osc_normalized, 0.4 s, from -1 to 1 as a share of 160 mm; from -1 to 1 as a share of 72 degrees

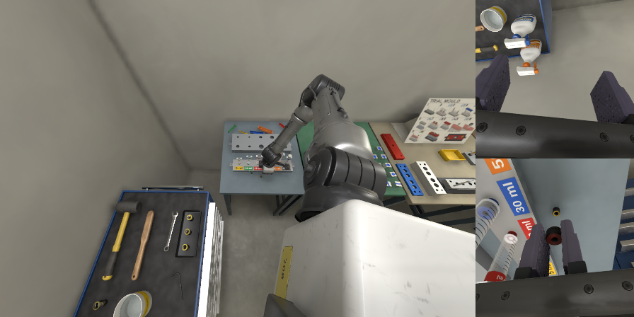R 159 -498 93, 1 0 -100, -27 96 -1, 17. L 338 487 673, 0 0 -100, 0 100 0, 94. Base. Head -71 60. Camera 182 -63 920, 16 -48 -86, -95 -32 0

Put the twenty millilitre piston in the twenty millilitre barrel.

[0.285, -0.340, 0.313, 0.002, 0.002, 0.305, 0.74, 0.000, 0.000, 0.000, 0.000, 0.000, 0.000, -1.00, 0.000, 0.000, 0.000, 0.000, 0.000]
